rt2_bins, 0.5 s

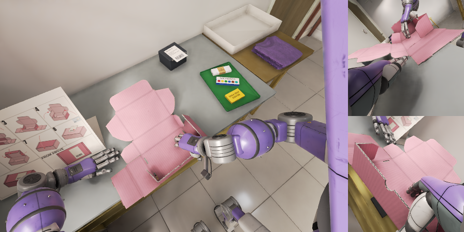R 387 -24 818, 0 -4 -100, 93 36 -2, 96, tips 16 -8 123, 21 106 124, 4 106 125, -12 106 121. L 540 320 776, 5 -20 -98, -4 98 -20, 30, tips 56 -104 74, 27 -143 97, 4 -154 102, -17 -145 97. Base. Camera 243 101 1453, 44 -24 -87, -56 -83 -6

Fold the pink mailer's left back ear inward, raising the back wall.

0 128 128 128 128 128 128 33 128 128 128 128 128 128 128 128 127 128 128 128 122 102 131 129 131 128 176 128 128 128 128 128 128 128 128 128 128 128 128 128 128 128
